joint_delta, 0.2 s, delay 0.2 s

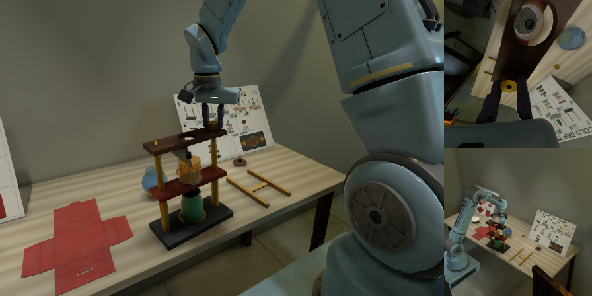R joints 11 27 13 108 -23 53 38, 536 -15 275, 1 0 -100, 72 69 0, 26. Torso joints 559. Camera -17 282 477, 78 -48 -40, -52 -85 -1

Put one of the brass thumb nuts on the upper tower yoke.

R437498404493557503865474
